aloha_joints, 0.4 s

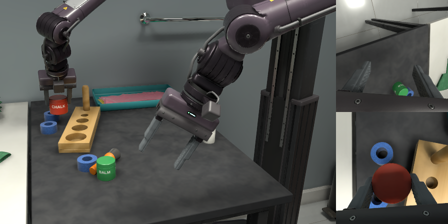R joints 75 30 -119 41 -71 -5 37, 533 -461 93, -15 -43 -89, -95 32 0, 58. L joints 78 46 -105 89 -36 -10 1, 589 156 161, 39 -30 -87, 70 -52 49, 70. Torso joints 876. Base. Camera 999 654 487, -61 -71 -35, -77 64 2
[1.366, 0.797, -1.836, 1.559, -0.634, -0.174, 0.022, 0.63, 1.315, 0.526, -2.074, 0.716, -1.247, -0.082, 0.638, 0.53, 0.876, 0.000, 0.000, 0.000]

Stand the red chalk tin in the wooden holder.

[1.365, 0.798, -1.836, 1.560, -0.633, -0.174, 0.022, 0.63, 1.321, 0.384, -2.033, 0.789, -1.309, -0.159, 0.715, 0.47, 0.876, 0.000, 0.000, 0.000]
